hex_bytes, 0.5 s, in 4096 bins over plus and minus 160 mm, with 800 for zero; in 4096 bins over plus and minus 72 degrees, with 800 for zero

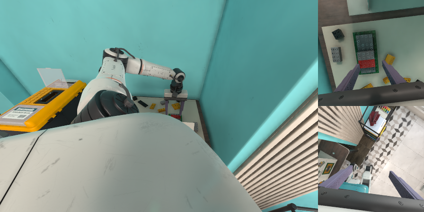R 303 188 -145, 0 100 0, 29 0 -96, 128. L 94 520 554, 0 100 0, -100 0 7, 77. Base. Head 73 40. Camera 607, 0 64 77, 100 0 0

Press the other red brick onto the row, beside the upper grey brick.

8008008008008008000007CBE187AB80C7FD5E0650800800800800800
